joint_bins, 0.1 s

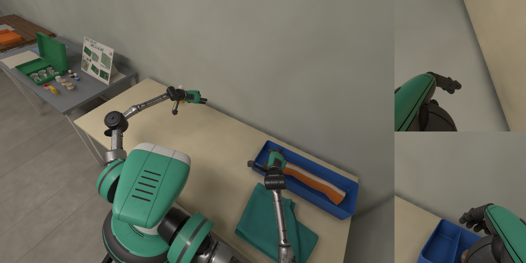R joints 96 85 -48 121 77 -55 42, 585 -279 1004, 40 27 -87, 91 1 42, 91, tips 15 -6 124, 21 100 126, 4 100 125, -13 100 122, -28 98 106. L joints 134 53 -99 83 89 -44 -47, 756 267 993, 68 33 -65, -44 90 0, 96, tips 15 12 123, 24 -105 125, 6 -106 126, -10 -40 66, -22 -39 59. Torso joints 89. Base. Camera -26 -313 1761, 55 40 -74, 60 -80 1

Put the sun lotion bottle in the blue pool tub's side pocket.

128 128 128 128 128 128 128 241 128 128 128 128 128 128 128 128 128 128 128 128 128 128 128 128 128 128 129 128 128 128 254 128 128 128 128 128 128 128 128 128 128 128 128 128 128 128 128 128 151 128
